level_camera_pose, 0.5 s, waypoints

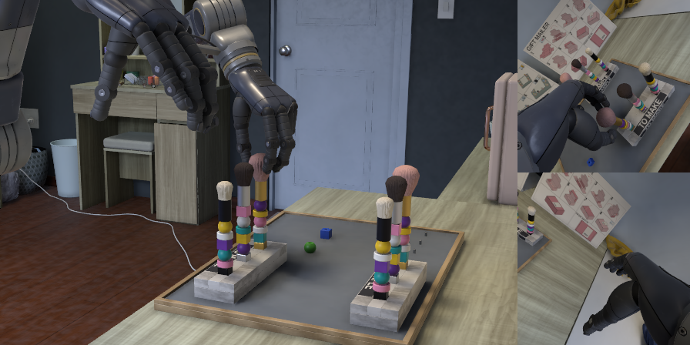R -102 100 704, 0 100 0, 92 0 -38, 96, tips 15 -12 123, 21 106 124, 4 106 125, -13 107 122, -28 104 102. L 2 223 1073, -1 100 0, -66 0 75, 39, tips 15 -20 124, 24 -74 125, 7 -74 125, -10 -40 66, -22 -40 58. Base. Camera 1198, 0 22 98, 100 -1 0
R475525426500600500592500462096t500500500i500500500m500500500r500500500l500500500 L501556518499600500434500575039t500500500i500500500m500500500r500500500l500500500 B500500500

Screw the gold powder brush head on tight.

L501556518500600500400500492040t500501500r500500501l501501502
